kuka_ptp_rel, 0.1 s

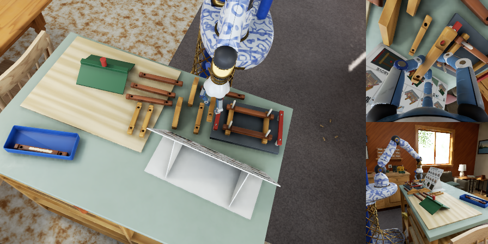R joints 18 25 7 108 -4 47 -90, 488 -98 133, 1 0 -100, 17 99 0, 31, tips 0 -12 148, 23 18 147, -23 17 147. Torso joints 573. Base. Camera 1100 -248 1022, -51 4 -86, -4 100 7

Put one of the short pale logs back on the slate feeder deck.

PTP_REL {A1 -2.52, A2 -0.40, A3 0.53, A4 0.77, A5 -0.26, A6 -0.35, A7 3.22}
GRIP(15.8)
